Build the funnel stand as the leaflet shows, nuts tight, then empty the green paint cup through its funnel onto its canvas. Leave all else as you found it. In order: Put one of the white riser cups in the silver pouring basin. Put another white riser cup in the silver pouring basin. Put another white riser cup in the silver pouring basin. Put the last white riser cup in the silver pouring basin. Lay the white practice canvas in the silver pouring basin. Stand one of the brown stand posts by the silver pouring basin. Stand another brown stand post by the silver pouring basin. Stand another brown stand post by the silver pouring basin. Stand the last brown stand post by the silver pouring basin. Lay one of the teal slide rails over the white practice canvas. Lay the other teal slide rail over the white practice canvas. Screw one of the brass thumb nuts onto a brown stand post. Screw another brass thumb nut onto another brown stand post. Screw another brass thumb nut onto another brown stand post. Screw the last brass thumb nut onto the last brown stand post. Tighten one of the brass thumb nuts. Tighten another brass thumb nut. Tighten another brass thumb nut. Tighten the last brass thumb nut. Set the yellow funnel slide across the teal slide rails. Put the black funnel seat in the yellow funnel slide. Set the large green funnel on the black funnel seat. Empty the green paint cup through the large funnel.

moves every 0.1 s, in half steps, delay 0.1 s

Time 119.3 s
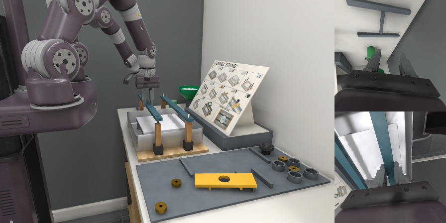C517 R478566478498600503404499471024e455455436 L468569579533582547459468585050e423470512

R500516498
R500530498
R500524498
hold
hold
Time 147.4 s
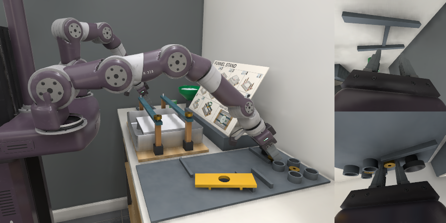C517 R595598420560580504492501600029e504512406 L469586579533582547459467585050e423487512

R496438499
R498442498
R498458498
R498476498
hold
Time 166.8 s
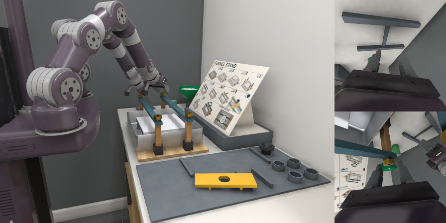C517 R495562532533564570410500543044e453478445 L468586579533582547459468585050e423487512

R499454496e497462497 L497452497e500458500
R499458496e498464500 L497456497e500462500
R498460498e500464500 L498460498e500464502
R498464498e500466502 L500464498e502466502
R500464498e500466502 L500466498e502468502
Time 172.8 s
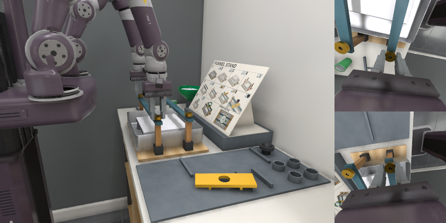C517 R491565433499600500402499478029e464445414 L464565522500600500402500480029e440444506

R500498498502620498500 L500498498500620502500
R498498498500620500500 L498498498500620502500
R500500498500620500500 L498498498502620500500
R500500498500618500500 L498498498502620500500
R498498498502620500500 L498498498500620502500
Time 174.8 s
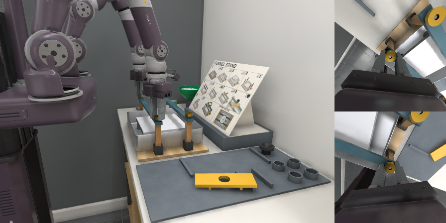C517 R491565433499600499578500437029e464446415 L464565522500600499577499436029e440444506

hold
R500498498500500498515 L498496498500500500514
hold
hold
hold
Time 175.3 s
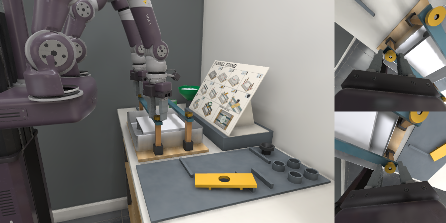C517 R491565433500600499578500437044e464446415 L464565522500600499577499436043e439444506

R498500498500492500500 L500500498500492500500
R498500498500450500500 L500500498500452500500
R498500498500406500500 L500498498500408500500
R498498498500386500500 L498498498500384500500
R500498498500382500500 L498498498500380500500
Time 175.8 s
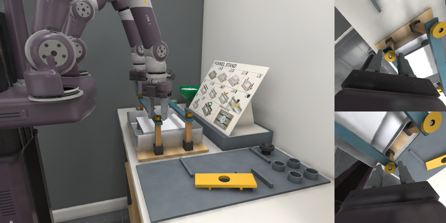C517 R491565433500600499595500468044e464446415 L465565522500600499594500465043e440444506

R500498498500380500500 L498498498500380500500
R500498498500380500500 L500498498500382500500
R498498498500382498500 L500498498500382500500
R498498498500382498500 L498498498500380500500
R498500498498380500500 L498498498500380498500
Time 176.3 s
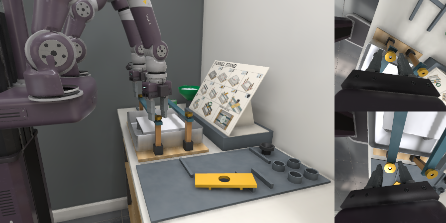C517 R491565433500600500573500569044e463446414 L465565522500600500574500567043e439444505

R500500498498380500500 L498498498500380498500
R500498498500380500500 L500498498498380500500
R498498498500380500500 L500498498498380500500
R498498498500382498500 L498498498500382500500
R498498498500382498500 L498498498500382500500
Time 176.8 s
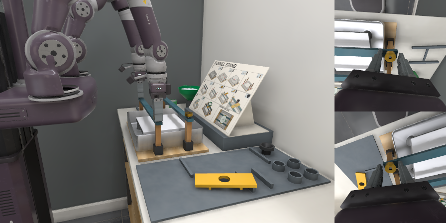C517 R491565433500600500472500596044e464446414 L464565522500600500473500596043e439444505

R498498498500380500500 L500498498500380498500
R500500498498380500500 L500498498500380498500
R500500498498380498500 L498498498500380500500
R498500498500380498500 L498498498500382500500
R498498498500380500500 L500498498500382500500
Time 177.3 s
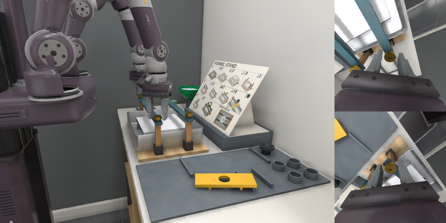C517 R491565433500600500402500519044e464446414 L464565522499600500402499521043e439444505

R498498498500382500500 L500498498500380498500
R500498498500380498500 L498498498500380498500
R500498498500380498500 L498498498500380500500
R498498498498380498500 L500498498500380500500
R498500498498382500500 L500498498500382498500
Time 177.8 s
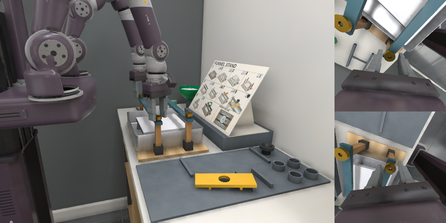C517 R491565433500600500439500421044e464446414 L464565522499600500437499422043e439444505

R498500498500382500500 L498498498500382498500
R500498498500388500500 L498498498500388500500
R500498498500430498500 L498498498500430500500
R498498498500474500460 L500498498500474500460
R498498498500496500460 L498498498500496500460
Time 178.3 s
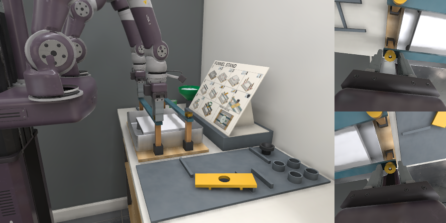C517 R491565433500600499529500404044e464446415 L464565522500600500527500404043e439444505

R500498498500500500470 L498498498500500500460
hold
R500498498502510500500 L500498498500508500500
R498498498502550500500 L500500498500550500500
R498498498500592500500 L498500498502594500500
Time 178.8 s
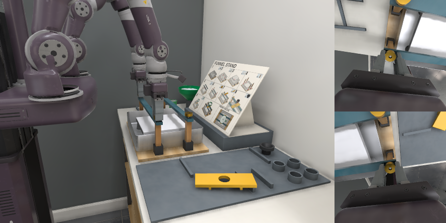C517 R491565433499600500529500404029e464446414 L464565522500600499527499404029e439444505

R498498498500614500500 L498500498502614500500
R500498498500620500500 L498500498500618500500
R500500498502620500500 L498500498500620500500
R500500498502618500500 L498500498500618500500
R498498498500618500500 L500500498502618502500
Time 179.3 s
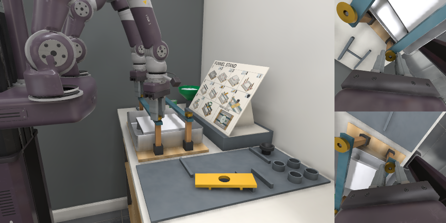C517 R491565433499600500436500423029e464446414 L464565522500600500435500424029e439444505

R498498498500620500500 L500500498502620502500
R500498498502620500500 L498500498500620500500
R500498498502620500500 L498500498500620500500
R500498498502618500500e500500498 L498500498500620500500e507498505
R500498498500618500500 L498500498500620502500
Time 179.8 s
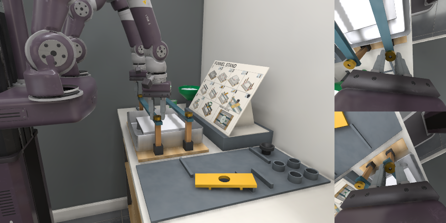C517 R491565433500600500402500522029e464446414 L464565522500600500403500523029e439444505

R500498500500620500500 L498500498500618502500
R498498498500620500500 L497500497502618502500
R498498498502620500500 L497500497502620500500
R498498498502620500500 L498500498500620500500
R500498498502620500500 L498500498500620502500
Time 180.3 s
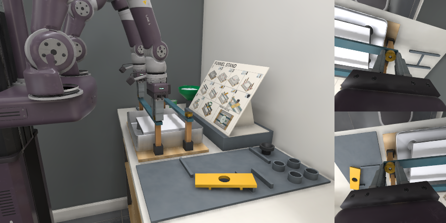C517 R491565433500600500475500597029e463446414 L464565522500600501476500597029e439444505

R500498498502620500500 L498500498500620502500
R500498498502618500500 L498500498500620502500
R498498500502620500500 L498500498500620500500
R498498500502620500500 L498500498500620500500
R500498500502620500500 L498500498502620500500
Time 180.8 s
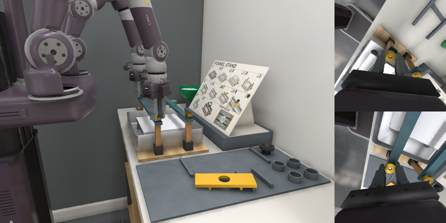C517 R491566433500600499574501567029e463446415 L464565522500600500576500565029e439444506

R500498498502620500500 L498500498502620500500
R500498498500618498500 L498500498500618500500
R500498500500618498500 L500500498500618502500
R500498500500612498500 L498500498502612500500
R500498498502572498500 L498498498502572500500
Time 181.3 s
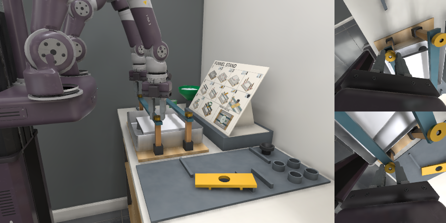C517 R491566433499600499594500465029e464446415 L464565522500600499593500463029e439444506

L498498498500526500500
R498498498500504500500
L498498498500500500500
hold
hold
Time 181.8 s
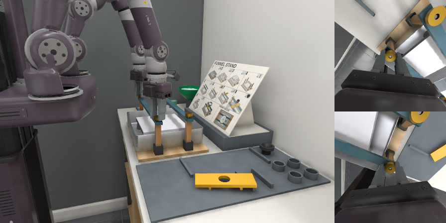C517 R491566433500600500578500437029e464446415 L464565522500600500577500436029e439444505

hold
R497498497500500500514 L500498498500500500514
hold
hold
R500500498
R500500500500474500500 L498500500500474500500
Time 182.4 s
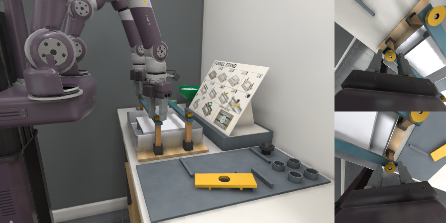C517 R491566433500600500578500437043e463446414 L464565522500600500577500436043e439444505

R500498498500428500500 L498500500500428500500
R498498498500394498500 L498498498500394500500
R498498498500382498500 L500496498500382498500
R498498498500380500500 L500498498500380498500
R500498498498380500500 L498498498500380500500
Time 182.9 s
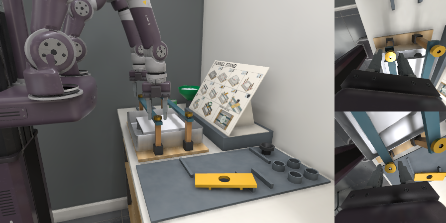C517 R491566433500600500599500510043e463446414 L465565522501600500600499508043e439444506

R500500498500380500500 L498498498500382500500
R500500498500380500500 L500498498500380500500
R498498498500380498500 L498498498498380500500
R498498498500382498500 L498498498498380500500
R498498498500382500500 L498498498500380500500
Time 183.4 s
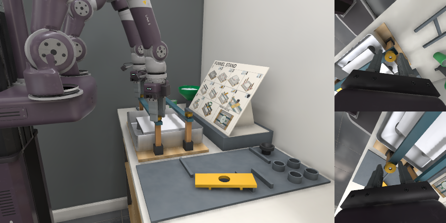C517 R491566433501600500536500593043e463446414 L464565522500600500538500592043e439444505

R500500498498382500500 L500500498500382500500
R500500498498380498500 L500498498500382498500
R498498498500380498500 L498498498500380498500
R498498498500380500500 L498498498500380500500
R498498498500380500500 L498498498500382500500
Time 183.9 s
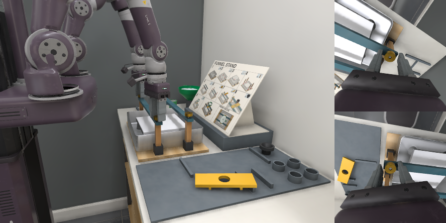C517 R491566433500600501434500575043e463446414 L464565522500600500435500576043e439444505

R500498498498380500500 L500498498500380500500
R500498498498382498500 L500498498500380498500
R498500498500382498500 L498500498500380498500
R498500498500380500500 L498498498500382498500
R498498498500380500500 L498498498500382498500
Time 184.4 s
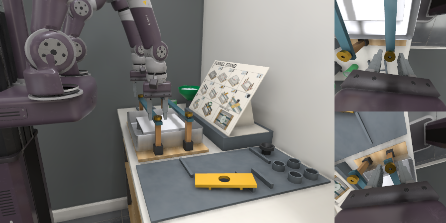C517 R491566433500600500403500476043e464446414 L464565522500600500403500477043e439445505

R498498498500380498500 L500498498500380500500
R498498498500380498500 L500498498498380500500
R500498498500380500500 L500498498500380498500
R500498498500382500500 L498498498500380498500
R500500498500380498500 L498498498500380500500
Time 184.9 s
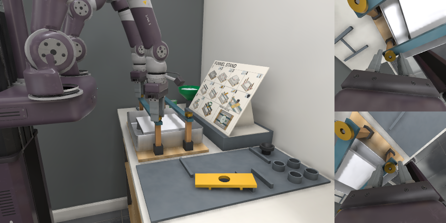C517 R491566433499600500478500403043e464446414 L464565522500600500476500403043e439445505

R498500498500406498500 L498498498500408500500
R498498498500454500500 L500498498500454500500
R498498498500488500460 L500498498500488500460
R500498498500500500460 L500498498500500500460
R500498498500502500464 L498498498500502500464
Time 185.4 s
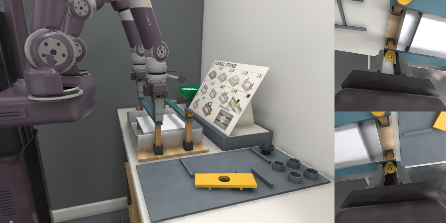C517 R491566433500600500531500405029e463446414 L464565522500600499529499404029e439445505

hold
R498498498500526500500 L498498498500526500500
R498498498500572500500 L498498498502572500500
R498498498500606500500 L498498498502606500500
R498498498502618500500 L498498498500618500500
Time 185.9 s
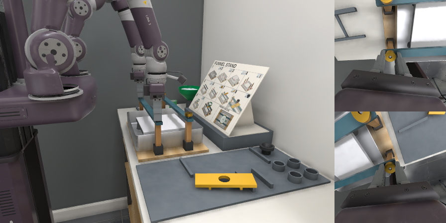C517 R491566433499600500497500400029e464446414 L464565522500600500495500400029e439445505

R500498498502620500500 L498498498500620500500
R500498498500620500500 L498498498500620500500
R500498500500620500500 L500498498502620502500
R500498498502620500500 L500498498502618502500
R500498498502620500500 L498498498500618500500
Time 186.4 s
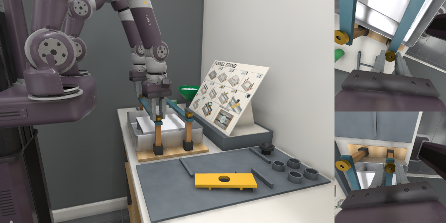C517 R491566433499600500410499457029e464446414 L464565522499600500409500459029e439445505

R500498498502620500500 L498498498500620500500
R498498500500618500500 L498498498500620500500
R498498498500618500500 L498498498500620502500
R500500498502620500500 L498498498502620502500
R500500498502620500500 L497498497502620502500
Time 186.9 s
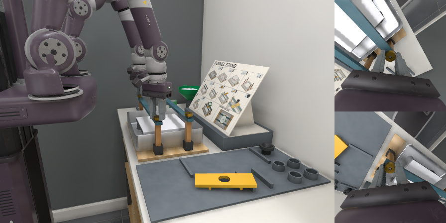C517 R491566433500600500420500560029e464446414 L465565522500600500422500562029e439445505

R498498498500620500500 L498498498500620502500
R498498498500620500500 L498498498500620502500
R498498498502620500500 L498498498500620500500
R498498498502620500500 L498498498502620500500
R498498498502620500500 L498498498502620500500
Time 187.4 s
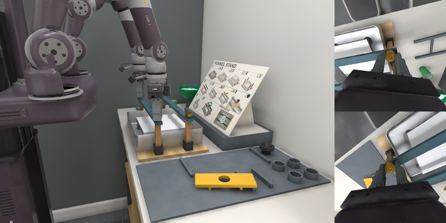C517 R491566433501600499518500598029e463446415 L464565522500600500520500598029e439445505

R500498498502620500500 L500498498502620500500
R500498498502620500500 L500498498500620500500
R500498498502620500500 L500498498500618500500
R500498498502620500500 L498498498502618500500
R500498498502618500500 L498498498502620500500
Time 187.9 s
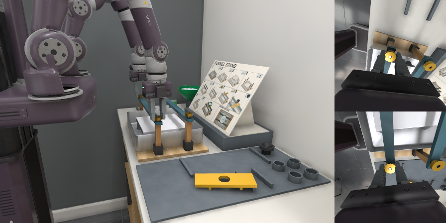C517 R491566433499600499596501529029e464446415 L465565522500600499596500527029e439445505

R498498498502618498500 L498498498502620500500
R498498500500620498500 L498498498500620500500
R500498498500594498500 L498498498500594500500
R500498498502548500500 L500498498500548500500
hold
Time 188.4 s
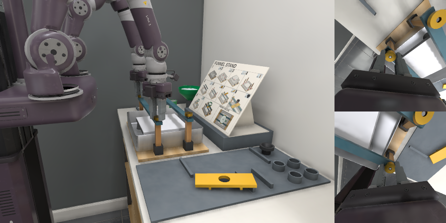C517 R491566433499600500579500439029e464446415 L464565522500600499578499437029e439445505

hold
hold
R498498498500500500514 L498498498500500500514
hold
hold
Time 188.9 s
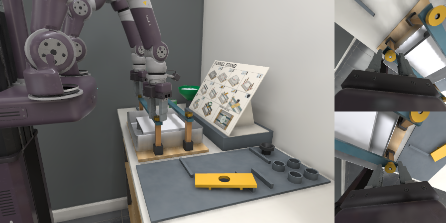C517 R491566433499600500578500437043e464446414 L464565522500600499576500435043e439445505

hold
R500500498500474498500 L500498498500472500500
R500500498500428498500 L500498498500426500500
R498498498498392500500 L498498498500394500500
R498498498498382500500 L498498498500384498500
R500498498500382500500 L498498498500382500500
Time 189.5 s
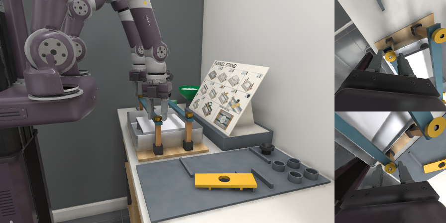C517 R491566433500600499597500477043e463446415 L464565522500600499597500476043e439445505

R500498498500382500500 L500498498500380500500
R500498498500380500500 L500498498500380500500
R498500498500380500500 L498498498500380500500
R498500498500380500500 L498498498500380500500
R498498498500380498500 L500498498500382500500
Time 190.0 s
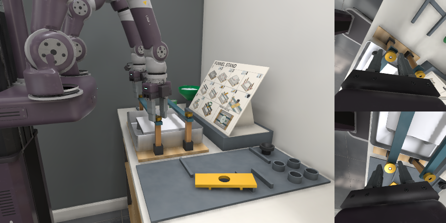C517 R491566433500600500565500576043e464446415 L464565522500600500566500575043e439445505

R500498498500382498500 L500498498500382500500
R498498498500382500500 L498500498500380498500
R498500498498380500500 L498500498500380498500
R498500498498380498500 L498498498500382500500
R500498498500380498500 L498498498498382500500
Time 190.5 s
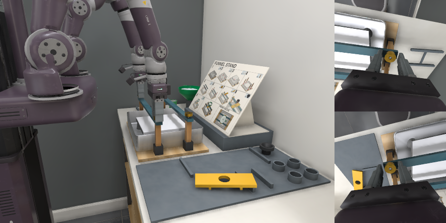C517 R491566433500600500462500593043e464446414 L464565522500600500464500593043e439445505

R500498498500382500500 L500498498500380498500
R498498498500408500500 L500498498500406500500
R498498498500454500500 L498498498500454500500
R500498498500488500460 L498498498500488500460
R500498498500498500460 L498498498500500500460
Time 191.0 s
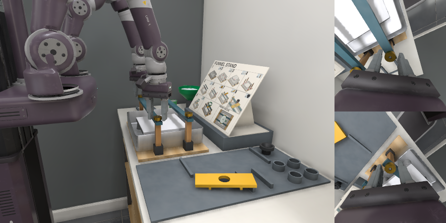C517 R491566433500600501405500532043e464446414 L464565522499600500406499534043e439445505

R498500498500500500471 L500498498500500500460
L498498498500500500490
R498500498500528500500 L498498498500528500490
R498500498500574500500 L498498498500574500490
R498500498500606500500 L500498498500606500500
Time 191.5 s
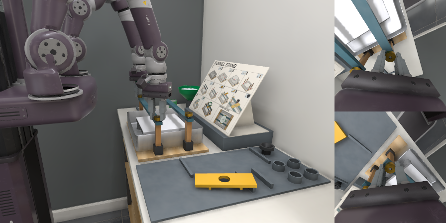C517 R491566433500600501408500538029e464446414 L464565522499600500408499540029e439445505

R500500498500616500500 L500498498500616500500
R500500498502618500500 L500498498500620500500
R500500498502620500500 L497498497500620500500
R500500498502620500500 L497498497500620500500
R500498498502620500500 L497498497500620500500
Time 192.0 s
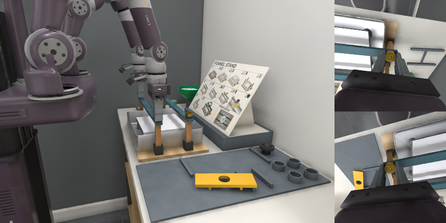C517 R491566433500600500485500599029e464446415 L464565522500600500488500599029e439445505

R500498498502620500500 L500498498500618500500
R500498498502620500500 L497498497500618500500
R500498498502620500500 L497498497502620500500
R500498498502620500500 L497498497502622502500
R500498498502620500500 L497498497502622502500
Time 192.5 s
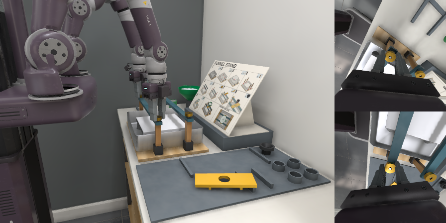C517 R491566433500600499581501559029e464446415 L464565522501600500582499558030e438445505

R500498500502622500500 L497498497500622500500
R500498500502622500500 L498498498500620500500
R500498500500622500500 L498498498500620500500
R500498500500596500500 L498498498500594500500
R500498500500548498500 L498498498500550500500
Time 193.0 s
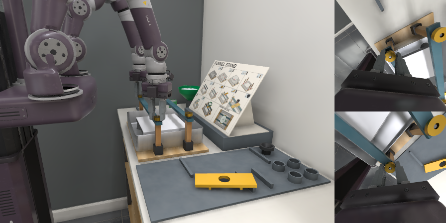C517 R491566433499600499589500455029e464446414 L465565522500600500589500454030e439445505

hold
hold
hold
R500498498500500500514 L498498498500500500514
hold
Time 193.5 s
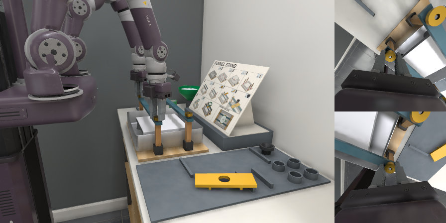C517 R491566433500600499578500437029e463446415 L465565522500600499576500436029e439445505

hold
hold
R498500498500474500500 L500498498502474500500
R498500498500428500500 L500498498502426500500
R498500498500394500500 L498498498500392498500
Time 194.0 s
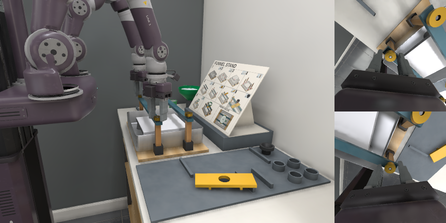C517 R491566433500600499582500443043e464446415 L464565522500600500581500441043e439445505

R499498496500382500500 L498498498500382498500
R500498498500380500500 L498498498500380500500
R498498498500380500500 L500498498500380500500
R498498498500380498500 L500498498500380498500
R498498498500380498500 L500498498500380498500
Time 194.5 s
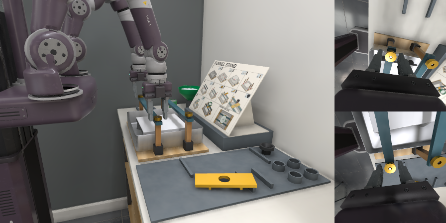C517 R491566433500600499591500542043e464446415 L464565522500600500591500540043e438445505

R498498498500380500500 L498498498498380500500
R500500498500380500500 L498498498498380500500
R500500498500406500500 L500500498500408500500
R500498498500454500500 L500498498500454500500
R498498498500488500460 L498498498500488500460
